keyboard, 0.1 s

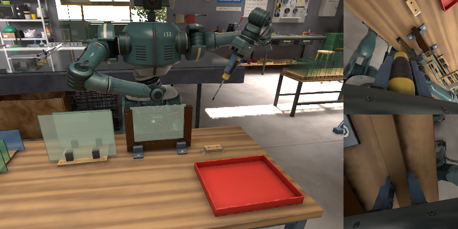R -67 507 886, 0 100 0, -17 0 99, 24. L 233 196 872, -40 91 2, -62 -26 -75, 29. Base. Camera 1279, 0 41 91, 100 -1 0

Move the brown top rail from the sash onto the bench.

R> x23 L> x28
